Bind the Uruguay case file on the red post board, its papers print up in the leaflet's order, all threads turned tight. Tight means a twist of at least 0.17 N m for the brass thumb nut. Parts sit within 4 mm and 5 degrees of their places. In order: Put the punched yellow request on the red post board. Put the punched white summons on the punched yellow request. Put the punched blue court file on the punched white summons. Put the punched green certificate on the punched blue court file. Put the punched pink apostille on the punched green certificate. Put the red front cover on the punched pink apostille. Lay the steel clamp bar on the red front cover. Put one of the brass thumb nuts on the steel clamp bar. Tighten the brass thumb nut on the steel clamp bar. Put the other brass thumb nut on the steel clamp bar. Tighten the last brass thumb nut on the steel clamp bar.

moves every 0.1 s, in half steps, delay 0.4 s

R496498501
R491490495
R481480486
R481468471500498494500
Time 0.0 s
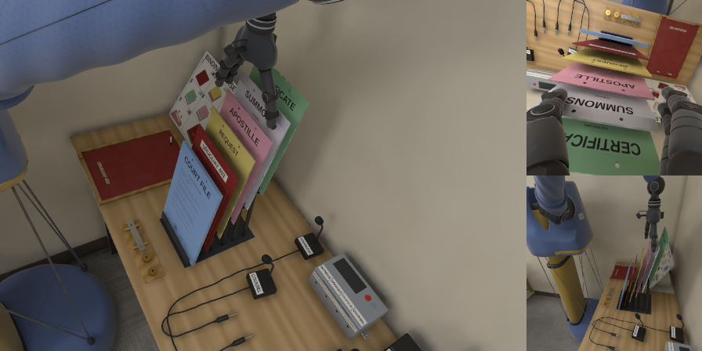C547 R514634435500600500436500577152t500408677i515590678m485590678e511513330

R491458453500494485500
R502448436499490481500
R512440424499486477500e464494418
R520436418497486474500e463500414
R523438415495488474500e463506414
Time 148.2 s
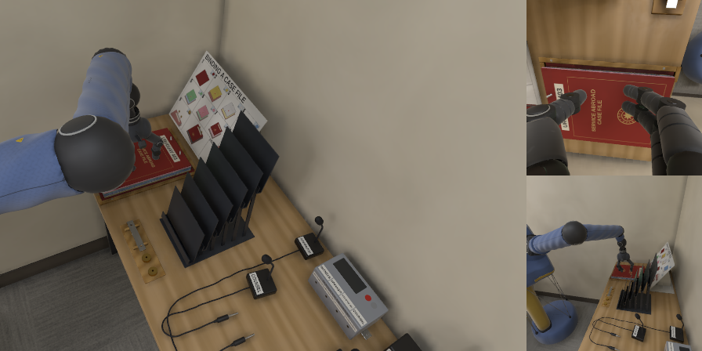C547 R437729457505600504415507448057t500446677i515525678m485525678e452614349

R500506428498500503500t500512500e476430458
R516508410498500503500t500505500i500499500m500499500e463412456
R529510398498500503500t500508498i500493498m500493498e466424441
R538512396t500502500i500501500m500501500e477454429
R540512400t500504500i500499500m500499500e481472430
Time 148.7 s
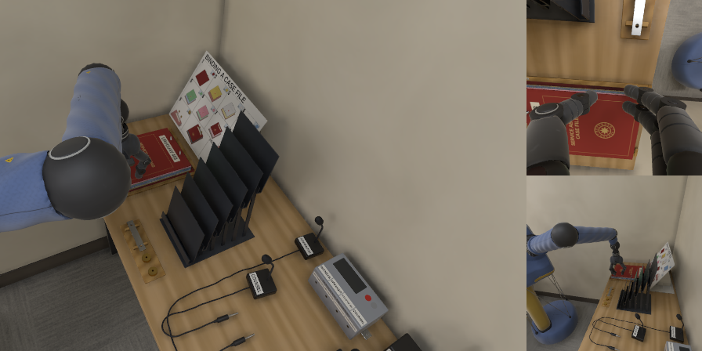C547 R434731441503600502415503447039t500464677i515525678m485525678e449603337

R539512408499500502500t500508498i500496499m500496499e482476440
R530510421t500500501i500501500m500501500
R522506442499502502500t500500501i500503501m500503501
R514502463
hold
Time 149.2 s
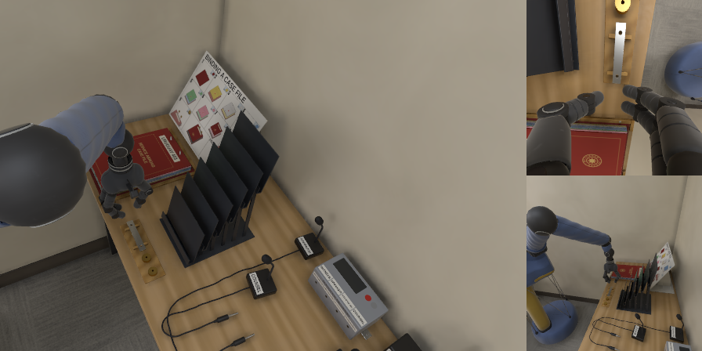C547 R443735415501600501415501447029t500472676i515523677m485523678e442588319

Rm500501500
hold
hold
hold
R503518500498498499500
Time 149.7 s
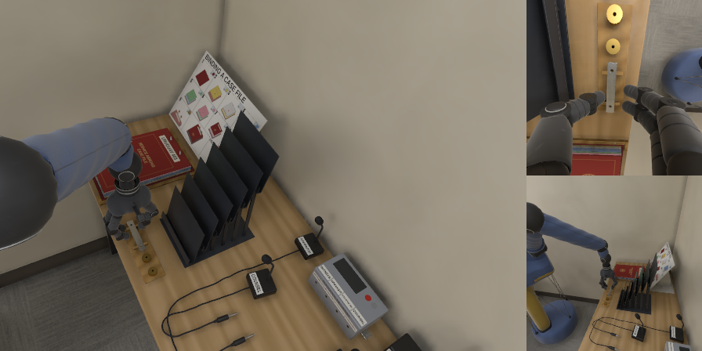C547 R448736404500600501415500448029t500473677i515525678m485525678e440586314

R508540503
R506546505
R502532501
R498514499
hold
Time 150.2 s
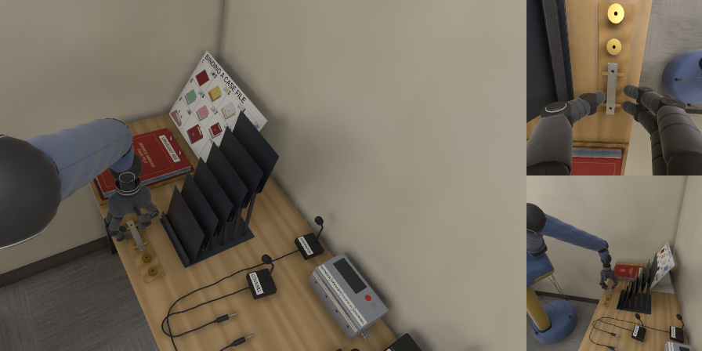C547 R449741404500600499415500447029t500473677i515525678m485525678e442589316

hold
Rt500501500i500495500m500495500
hold
Ri500495500m500495500
Ri500495500m500495500
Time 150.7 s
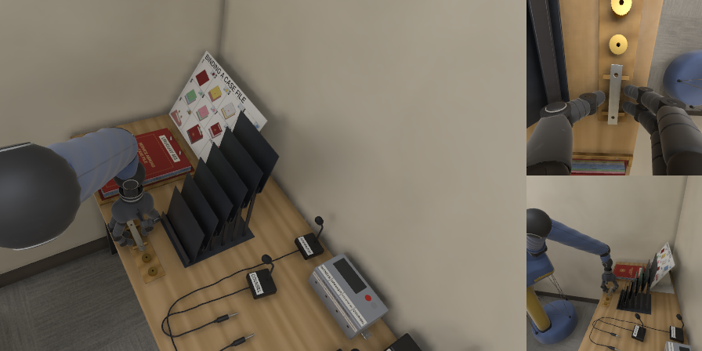C547 R449745405500600499415500447030t500473677i515525678m485525678e443592318

Ri500495500m500495500
Ri500495500m500495500
Ri500495500m500495500
Ri500495500m500495500
Ri500495500m500495500
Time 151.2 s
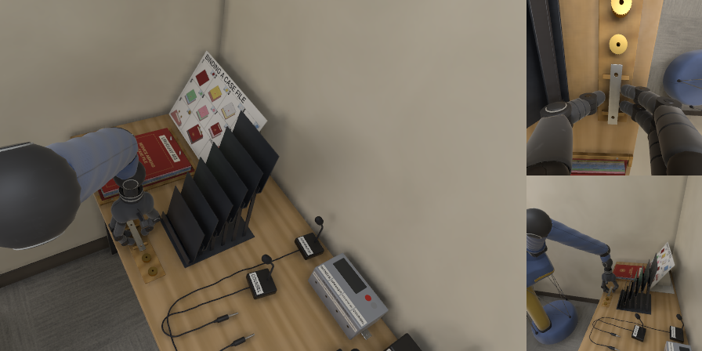C547 R449745405500600499415500447023t500473677i515519678m485519678e443592318

Ri500495500m500495500
Ri500495500m500495500
Ri500495500m500495500
Rt500503499i500499499m500499499
Rt500507498i500497498m500498498
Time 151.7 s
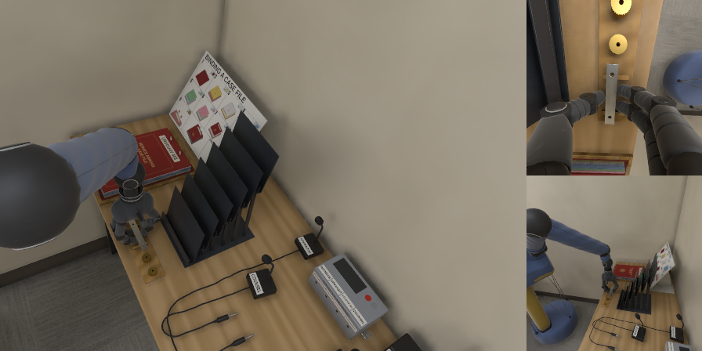C547 R449745405500600499415500447017t500473677i515512678m485512678e443592318

Rt500510497i500495498m500496498
Ri500495498m500495498
R497488498
R497472498
R493448507i500495498
R487430525
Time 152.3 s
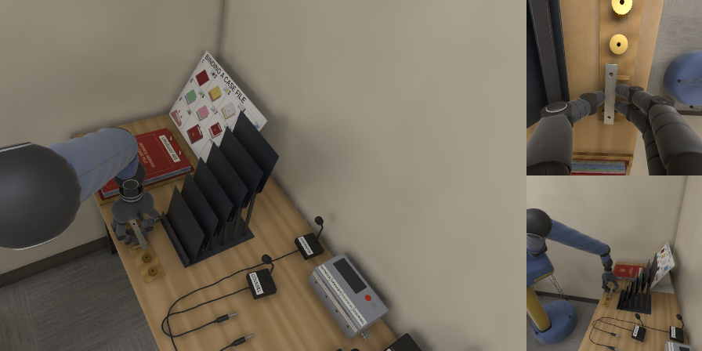C547 R450745405500600499415500447014t500474677i515510678m485511678e443592318

R475436551
R464458577
R457476597
R456482602e523536581
R460484597e525544575
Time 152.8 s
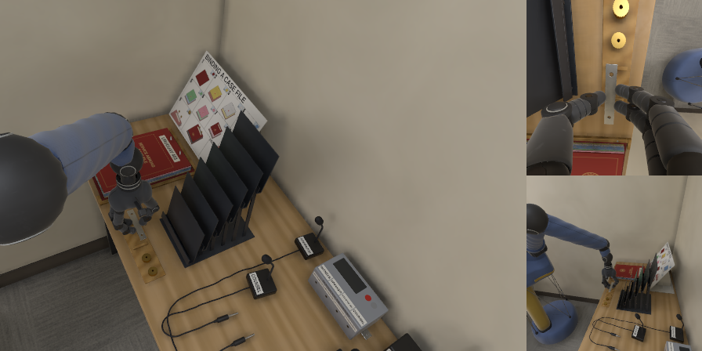C547 R448734408501600500415500447014t500474677i515510678m485511678e441587317

R471484585e522548565
R478488578e515538565
R491490575e504518567
R499492576e497508569
R507492576e491504570
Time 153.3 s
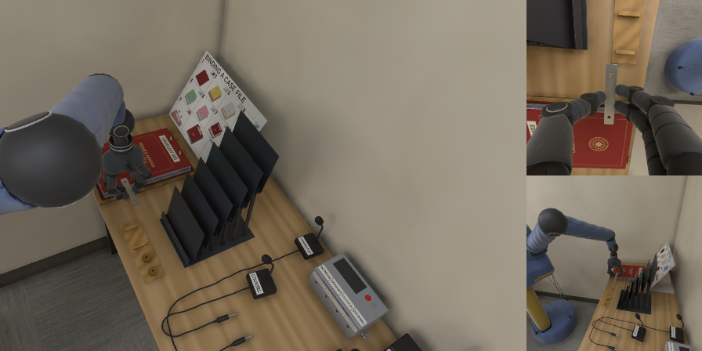C547 R437729436500600499415500447014t500474677i515510678m485511678e446596337

R520494578503502500500e486498571
R532496579e479492576
R541498584e470484587
R549498589e466488591
R555498591
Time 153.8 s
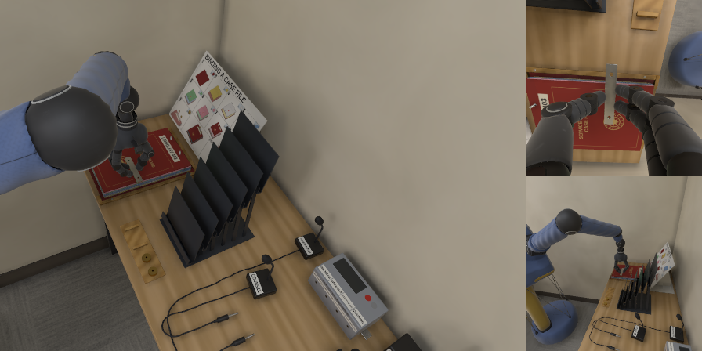C547 R437727455500600499415499447014t500474677i515510678m485511678e445597353

R559498592
R558502591
R552508582
R540516564
R523524534
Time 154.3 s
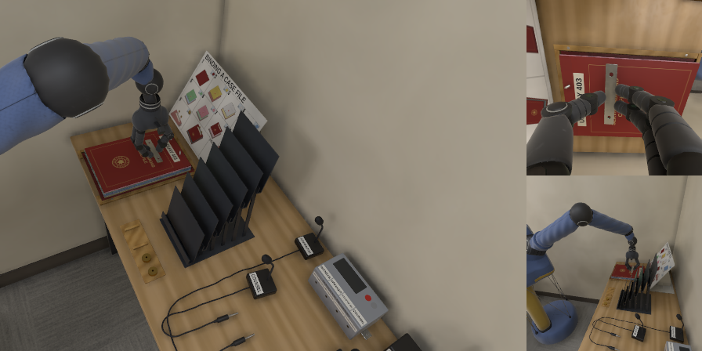C547 R449728479500600499415499448014t500474677i515510678m485511678e436594376

R507524507
R502510497
hold
hold
R497496498
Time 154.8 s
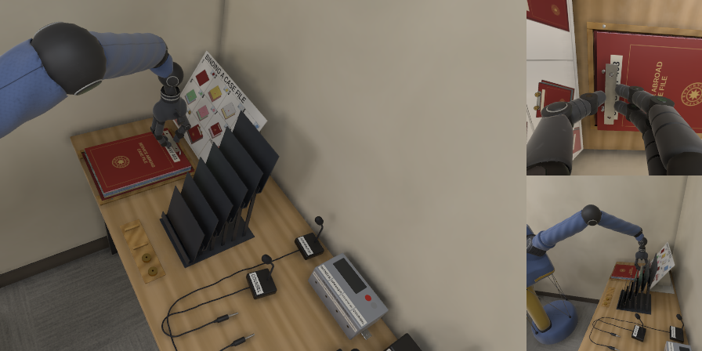C547 R459734496500600499415499448014t500474677i515510678m485511678e429600397

hold
hold
R508498503
R514500508
R511502508
R505504504
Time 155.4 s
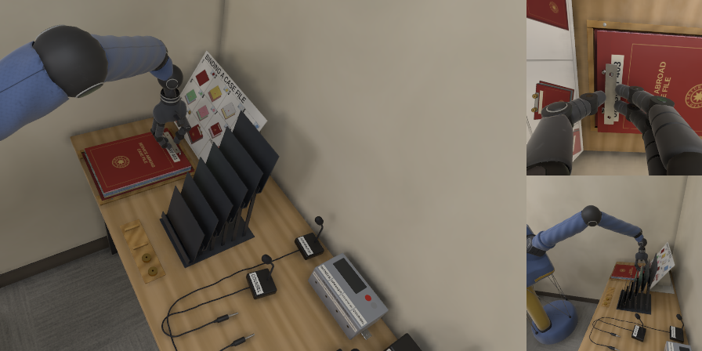C547 R459735496500600500415500448014t500474677i515510678m485511678e430600396

R502504501
R498504499
R498506499
R500506497
hold
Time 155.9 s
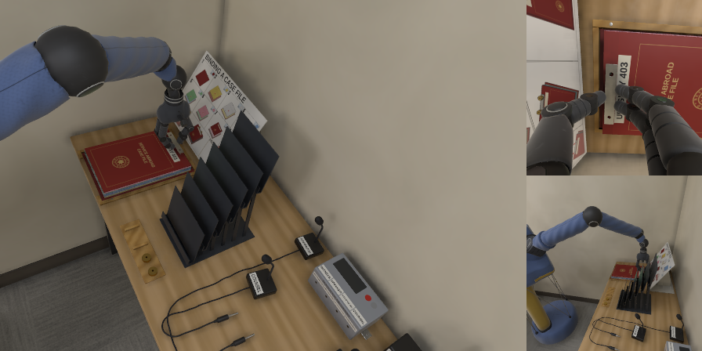C547 R462736497500600500415500448014t500474677i515510678m485511678e429601398

R497496498
hold
hold
hold
Rt500506498i500496499m500496499
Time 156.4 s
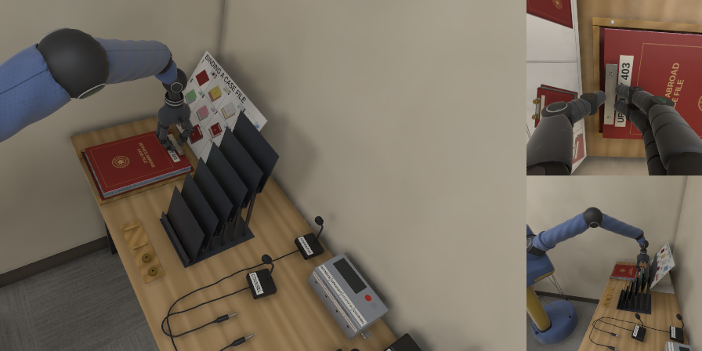C547 R462738497500600500415500448014t500474677i515510678m485511678e429602399

Rt500502499i500499499m500499499
Rt500499500i500501500m500501500
Rt500498500i500502500m500502500
Rt500497500i500503500m500503500
Rt500495500i500508500m500508500
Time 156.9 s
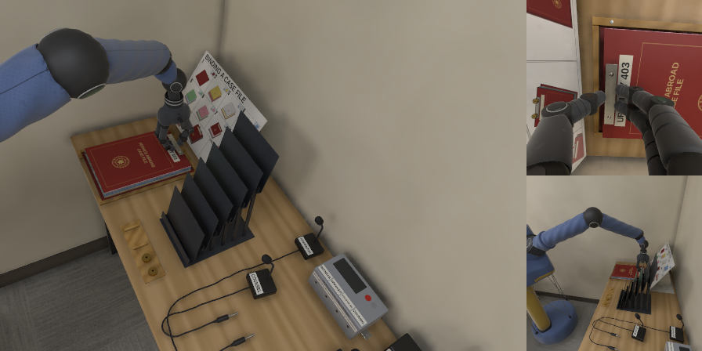C547 R462738497500600500415500448014t500474677i515511678m485511678e429602399

Rt500498500i500512500m500511500
Rt500501500m500510500
R500492497t500505500
R500474497t500504500
R495454494
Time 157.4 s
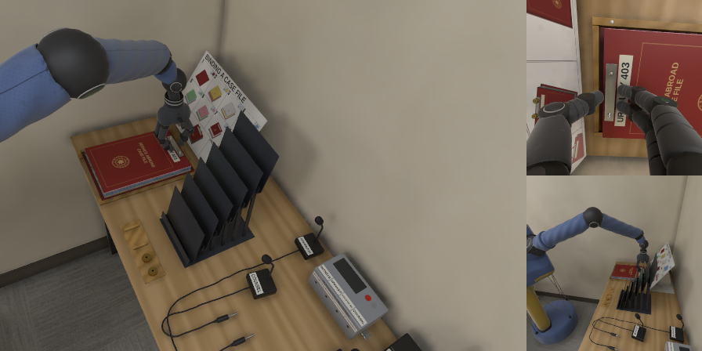C547 R462738497500600500415500448027t500469677i515519678m485518678e429602399

R483442473
R470444446
R460464419
R450488405
R448502398
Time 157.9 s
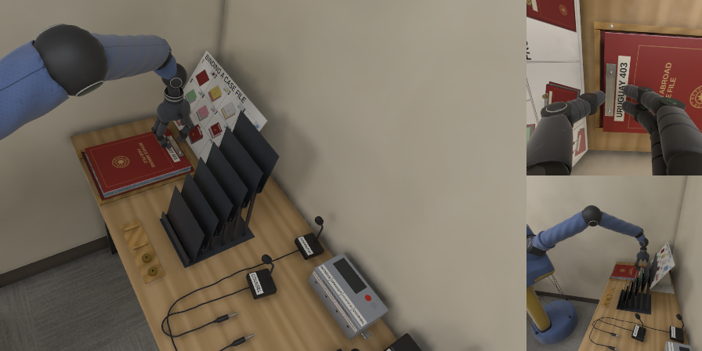C547 R461731495500600500415500448028t500474677i515524678m485525678e429598395

R446504400
R449504404
R449502404e516490430
R454502400e488454445
R461504393e466426455
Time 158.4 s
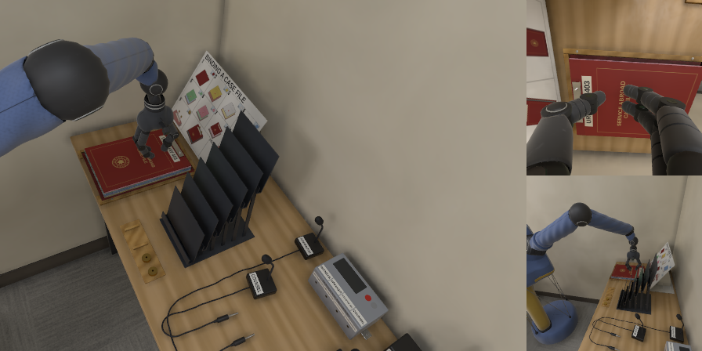C547 R450727474501600501415501448028t500474677i515525678m485525678e437593375

R474504385e473438446
R490504384e494468427
R510508387e504488419
R528510389e502492422
R537508394499498502500e495490428
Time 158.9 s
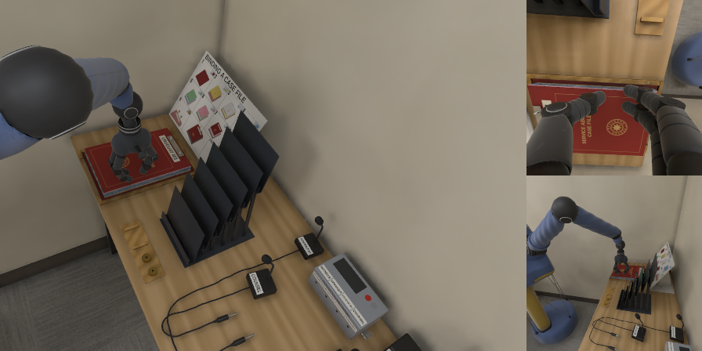C547 R439729445501600501415501448028t500474677i515525678m485525678e436581351

R542508397e492488435
R545508397e489486440
R545508397
R544510401
R542508407
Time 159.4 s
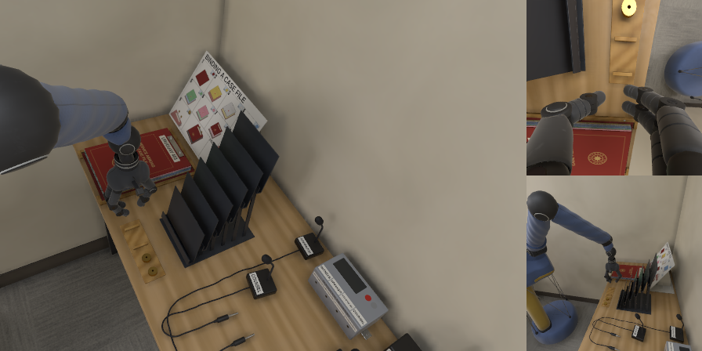C547 R446732415500600501415500447028t500474677i515525678m485525678e435576329

R533506423e496504458
R523502445e503510465
R511500471e504510484
R504498488
hold
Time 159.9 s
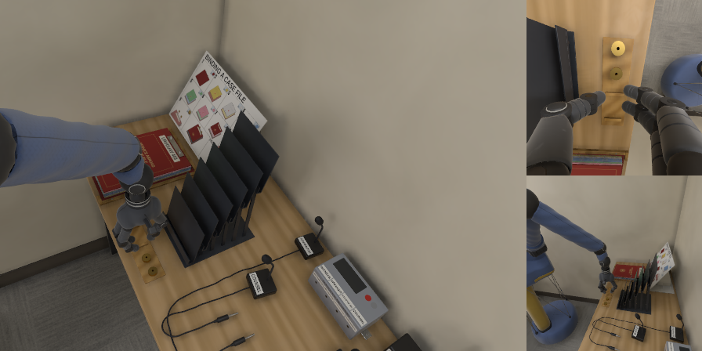C547 R458735391500600501415500447028t500474677i515525678m485525678e431573313

hold
hold
hold
hold
hold
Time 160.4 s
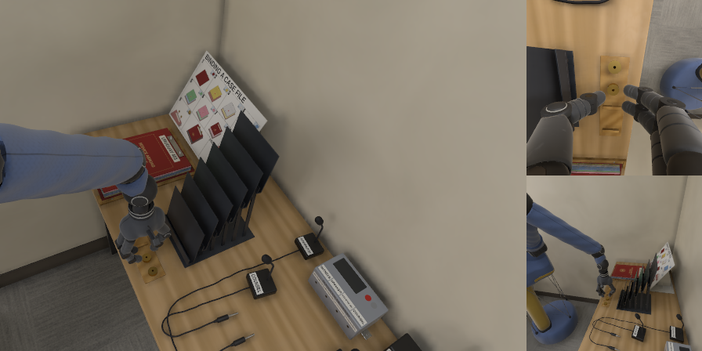C547 R460736387500600500415500447028t500474677i515525678m485525678e430573310

R497498500
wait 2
R504518501
R508538503
R506542502
R502530501
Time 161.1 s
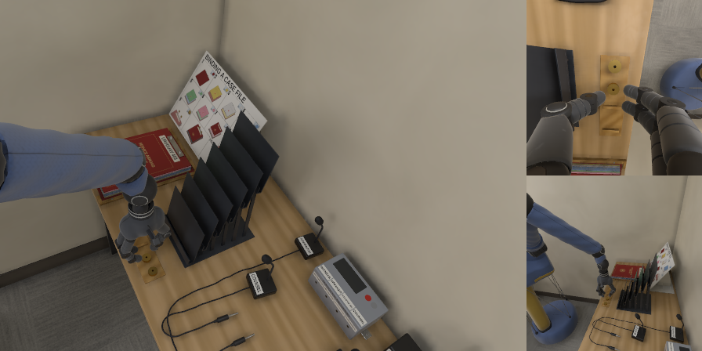C547 R460736387500600500415500447028t500474677i515525678m485525678e431573311

R498512499
hold
hold
hold
R498498499t500505500i500496500m500496500
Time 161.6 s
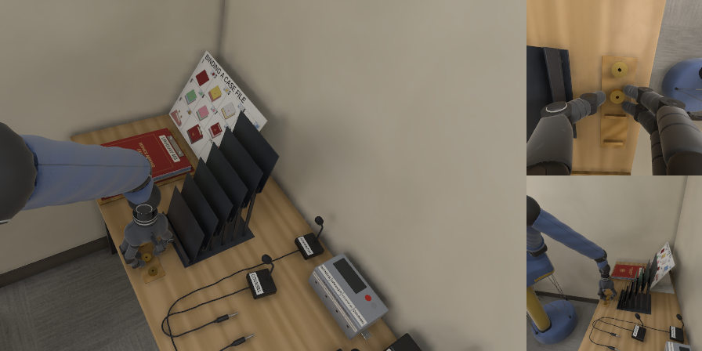C547 R462745388500600500415500447028t500474677i515525678m485525678e435579314

Ri500495500m500495500
Rt500506500i500495500
Rt500505500i500495500m500495500
Rt500505500i500495500m500495500
Rt500501500i500499500m500495500
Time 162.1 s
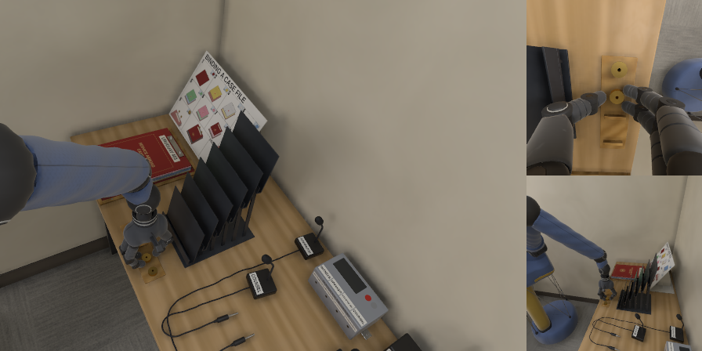C547 R461745388500600500415500447022t500477677i515522678m485522678e435579314

Rt500503498i500497498m500499499
Rt500507497i500495498m500497498
Rt500511495i500492497m500494497
hold
R497494498
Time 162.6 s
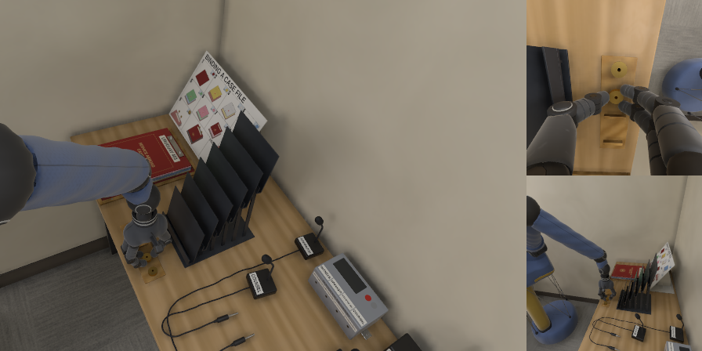C547 R461745388500600500415500447016t500480677i515519678m485518678e435579314

R497480498t500508497i500492497
R497462500t500505499i500494498m500497499
R493442513
R485430528
R470444555
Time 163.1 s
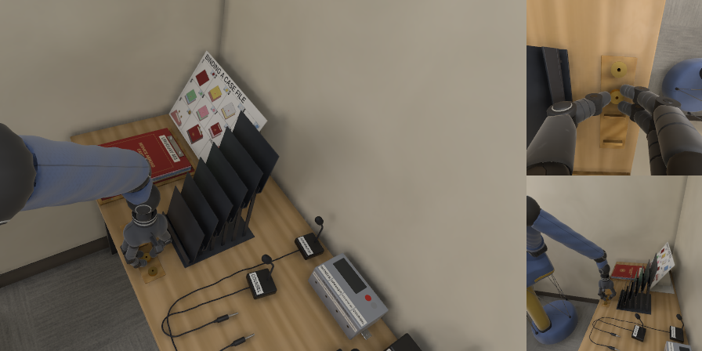C547 R461743387500600500415500447013t500483676i515519678m485517677e435578313

R460466580
R455482593t500507497i500493498m500496499
R454486595t500506498i500494498m500497499
R451486595e521524570
R451484595e518522574
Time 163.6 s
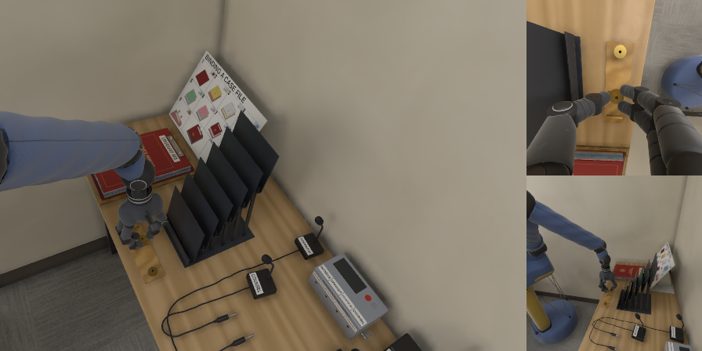C547 R455730399500600500415501447013t500482676i515519678m485517677e432573316

R454484595e517524576
R461486598e514526577
R476488601e509526583
R491490605e506524588
R512492603t500507497i500493497m500496498
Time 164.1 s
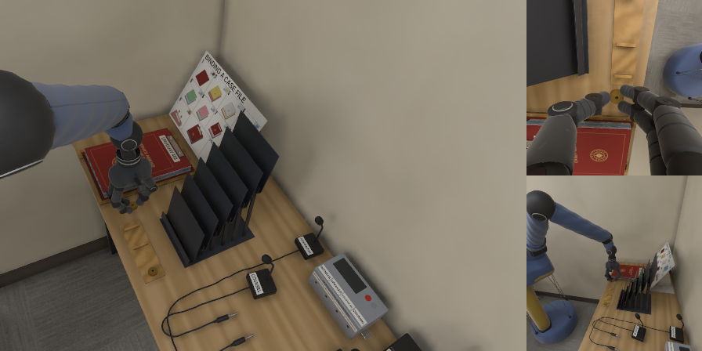C547 R443727425500600500415500447013t500482676i515519678m485517677e436578334

R530494598t500508496i500492497m500495498
R547496593
R557496588t500508497
R564498586
R565498584
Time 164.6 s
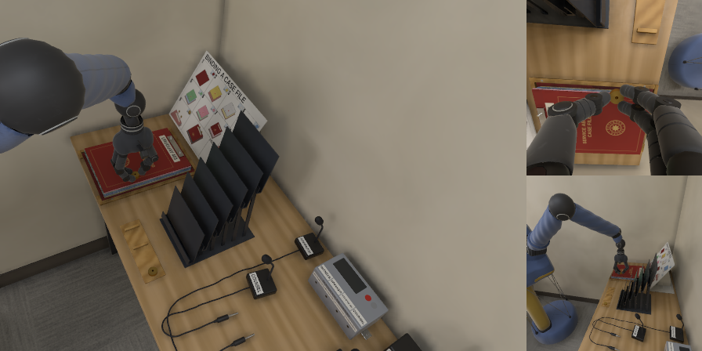C547 R443726453500600499415499447013t500483676i515518678m485517677e435582358

R564498583
R564498583
R557506575
R548514560501502498500
R530522534
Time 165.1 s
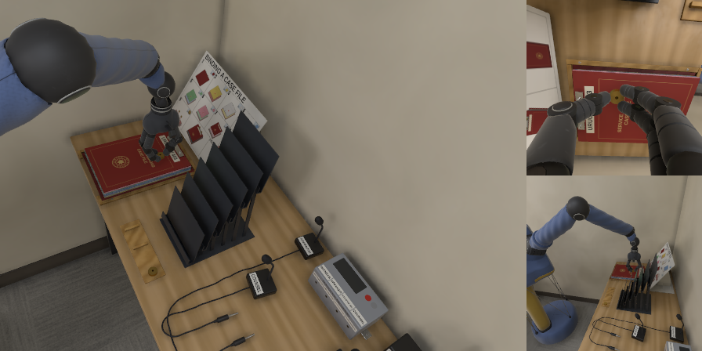C547 R459726477499600499415499447013t500483676i515518678m485517677e431587380

R512526511
R500514497
R498500496t500507498m500496499
Rt500505498i500494498m500498499
hold
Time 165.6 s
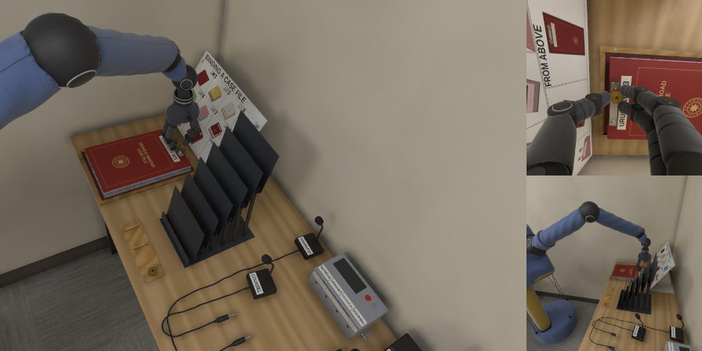C547 R470732491499600499415499448013t500483676i515518678m485517677e428595396

R498496499501500498500
Rm500497499
R498496496
hold
hold
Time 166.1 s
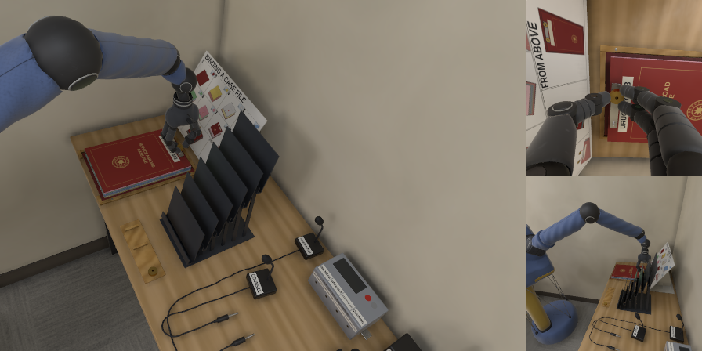C547 R469733491500600500415500448013t500483676i515518678m485518677e428596395

hold
R498502499500498500500
R498508499
R498510499
R498508499
R497508498
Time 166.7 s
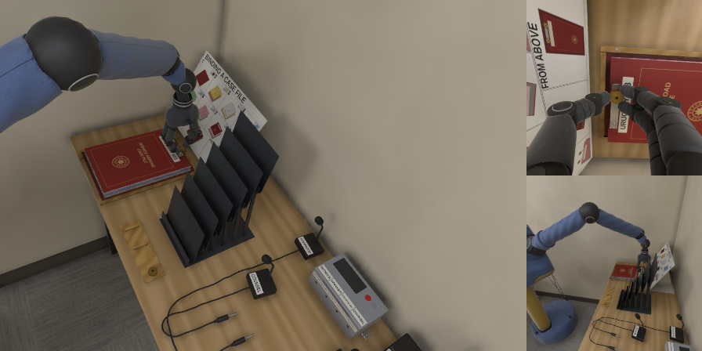C547 R470733491500600500415500448013t500483676i515518678m485518677e428595395

R498506496
R498502496
Rt500506498i500494498m500496499
R498500499t500507498i500493498
Ri500492498m500495499
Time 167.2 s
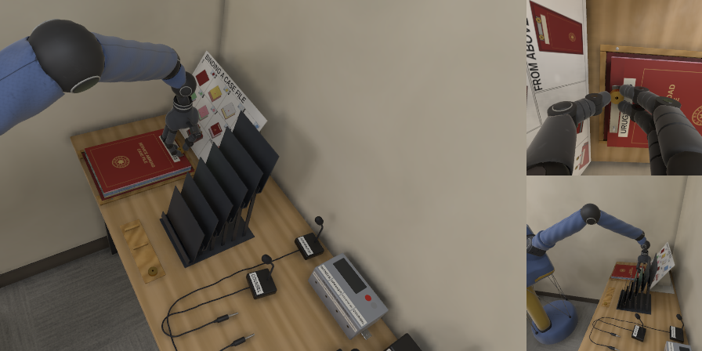C547 R470736491500600500415500447012t500483676i515518677m485517677e429597396

R497500498500492500500t500508497i500492497
R497500498500456500500i500491497m500494499
R495500496500416500500
R495500496502394501500
R496500495502390501500m500498499
R500500493503390500500t500509497i500488496m500501500
